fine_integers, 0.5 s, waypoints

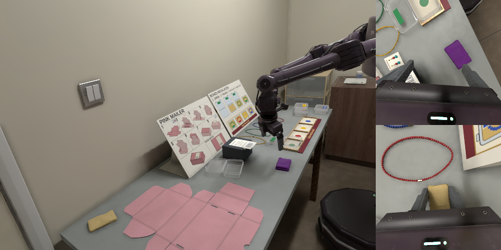R 602 -242 15, 11 32 -94, 95 -33 0, 46. L 553 409 115, -8 -30 -95, -65 74 -18, 110. Base. Camera 504 1421 605, 38 -85 -36, -92 -37 -11
60231,-24169,1526,-23687,-16865,-4131,4569,55274,40922,11451,9978,-27598,3780,11000,0,0,0

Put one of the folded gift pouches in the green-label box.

59483,-21549,7779,-23438,-16859,-4503,4257,55287,40913,11453,9978,-27596,3775,11000,-2,16,0
